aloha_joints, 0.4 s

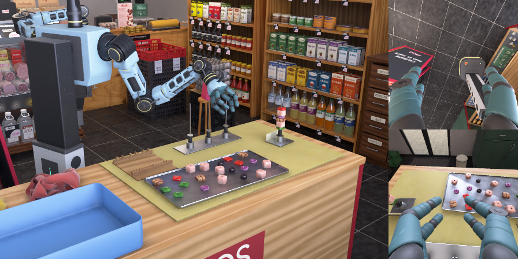R joints 23 -2 56 118 -52 -84 118, 248 -648 201, -21 -73 -65, -96 27 0, 40, tips 19 -28 131, 19 28 131, -19 28 131, -19 -28 131. L joints 123 75 -111 111 102 -98 126, 419 342 302, 0 0 -100, 0 -100 0, 112, tips 19 66 131, 19 -66 131, -19 -66 131, -19 66 131. Torso joints 822. Base. Camera -1313 -1493 751, 79 51 -34, 55 -84 0
[2.154, 1.308, -1.930, 1.941, 1.784, -1.710, 2.192, 1.00, 0.019, 0.066, 0.131, 0.019, -0.066, 0.131, -0.019, -0.066, 0.131, -0.019, 0.066, 0.131, 0.395, -0.041, 0.986, 2.068, -0.907, -1.467, 2.064, 0.36, 0.019, -0.028, 0.131, 0.019, 0.028, 0.131, -0.019, 0.028, 0.131, -0.019, -0.028, 0.131, 0.822, 0.000, 0.000, 0.000]

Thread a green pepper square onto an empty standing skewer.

[2.154, 1.306, -1.930, 1.939, 1.784, -1.710, 2.192, 1.00, 0.019, 0.066, 0.131, 0.019, -0.066, 0.131, -0.019, -0.066, 0.131, -0.019, 0.066, 0.131, 0.130, -0.041, 1.343, 2.202, -0.315, -1.330, 1.731, 0.36, 0.019, -0.028, 0.131, 0.019, 0.028, 0.131, -0.019, 0.028, 0.131, -0.019, -0.028, 0.131, 0.822, 0.000, 0.000, 0.000]
